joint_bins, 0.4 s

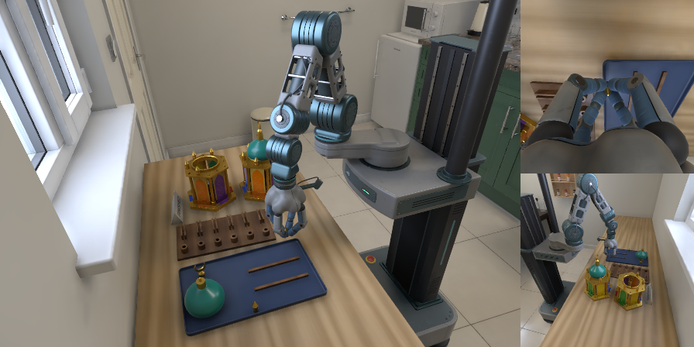R joints 21 -58 18 137 0 25 -8, 429 100 67, 0 0 -100, 70 71 0, 10, tips 0 -14 157, 15 0 157, 0 15 157, -14 0 157. Torso joints 582. Base. Camera 665 800 730, -20 -82 -54, -96 28 -7

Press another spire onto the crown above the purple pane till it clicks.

151 155 107 115 128 162 131 0 128 128 128 128 128 128 128 128 128 128 128 128 128 128 128 128
